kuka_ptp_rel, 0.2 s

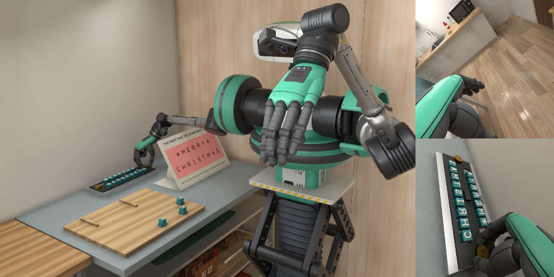R joints -52 37 87 48 88 -65 -61, -106 -798 39, 0 1 -100, 76 -65 -1, 17, tips 16 27 124, 24 58 125, 6 60 125, -9 40 64, -21 39 58. L joints 90 30 -31 77 46 -113 21, 562 248 494, 0 0 -100, -100 0 0, 96, tips 15 12 123, 21 -106 124, 4 -106 125, -13 -107 122, -28 -104 102. Torso joints 344. Base. Camera 1192 578 728, -75 -59 -29, -61 79 -3

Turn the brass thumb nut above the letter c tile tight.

R: PTP_REL {A1 1.33, A2 -6.08, A3 -0.90, A4 12.56, A5 -14.22, A6 6.45, A7 26.37}
R: GRIP(1.2)
R: SET_thumb({thumb_x -0.4, thumb_y 2.1, thumb_z -0.2})
R: SET_index({index_x -0.4, index_y -1.8, index_z -0.3})
R: SET_middle({middle_x -0.2, middle_y -0.9, middle_z -0.4})
R: SET_ring({ring_x -1.0, ring_y 0.0, ring_z -1.8})
R: SET_little({little_x 0.3, little_y 0.5, little_z -1.8})
L: PTP_REL {A1 -0.11, A2 -0.03, A3 -0.06, A4 -0.06, A5 -0.04, A6 0.12, A7 -0.01}
